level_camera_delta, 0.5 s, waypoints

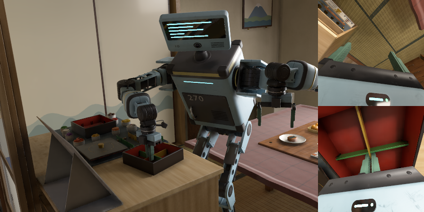R -75 586 1297, 0 100 0, 72 0 -69, 5. L 440 425 1198, 0 100 -1, 93 0 -36, 110. Base. Camera 613, -2 26 97, 100 6 0

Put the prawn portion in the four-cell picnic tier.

R500479500501500499509 L500500500 B500500500
